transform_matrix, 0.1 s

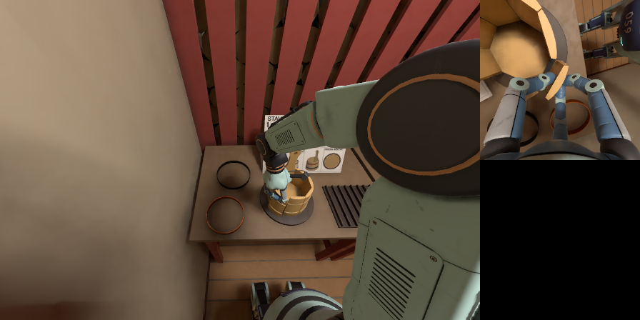R 340 54 146, -20 -23 -95, -72 69 -1, 8, tips 0 -17 147, 8 5 145, -8 5 145. Base. Camera 50 209 700, 65 -1 -76, -2 -100 0
matrix: -0.664 -0.720 -0.201 0.340 -0.683 0.694 -0.228 0.054 0.304 -0.015 -0.953 0.146; gripper: 0.008; thumb: 0.000 -0.017 0.147; index: 0.008 0.005 0.145; middle: -0.008 0.005 0.145
base: 0.000 0.000 0.000

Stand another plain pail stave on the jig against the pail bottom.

matrix: -0.655 -0.729 -0.197 0.344 -0.690 0.684 -0.237 0.050 0.308 -0.019 -0.951 0.140; gripper: 0.000; thumb: 0.000 -0.003 0.140; index: 0.007 -0.003 0.142; middle: -0.006 -0.004 0.141
